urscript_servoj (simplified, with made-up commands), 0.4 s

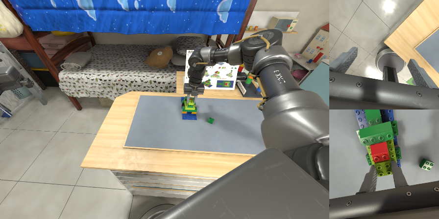R joints 103 42 -127 77 -65 16 -27, 580 -442 117, 0 0 -100, -48 -88 0, 30. L joints 130 20 -129 79 -75 41 142, 592 259 360, 0 0 -100, 0 -100 0, 110. Torso joints 732. Base. Head -26 46. Camera 123 -35 649, 63 -30 -72, -44 -90 0
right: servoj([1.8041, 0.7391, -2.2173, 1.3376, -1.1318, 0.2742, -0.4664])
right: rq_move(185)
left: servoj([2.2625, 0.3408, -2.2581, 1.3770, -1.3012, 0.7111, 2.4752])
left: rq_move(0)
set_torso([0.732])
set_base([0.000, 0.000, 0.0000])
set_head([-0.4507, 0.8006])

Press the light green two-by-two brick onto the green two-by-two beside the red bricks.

right: servoj([1.7684, 0.7485, -2.1612, 1.3145, -1.1619, 0.2491, -0.4949])
right: rq_move(212)
left: servoj([2.2601, 0.3402, -2.2578, 1.3767, -1.3000, 0.7095, 2.4765])
set_torso([0.733])
set_base([0.000, 0.000, 0.0002])
